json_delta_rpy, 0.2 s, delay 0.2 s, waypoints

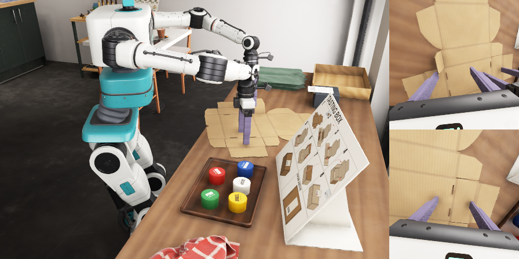R 492 -136 18, 0 -6 -100, -2 -100 6, 99. L 563 74 68, 0 -30 -95, -3 -95 30, 100. Base. Camera 224 -1336 685, 5 88 -47, 100 -7 -1

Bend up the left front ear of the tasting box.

{"right": {"position": {"x": -0.1, "y": -1.2, "z": -10.9}, "rotation": {"roll": -1.8, "pitch": 0.2, "yaw": -0.1}, "grip": 0.78}, "left": {"position": {"x": -104.1, "y": 35.6, "z": -15.9}, "rotation": {"roll": 6.2, "pitch": -0.3, "yaw": 0.0}}, "base": {"forward": 0.1, "left": 0.0, "turn_left": 0.0}}
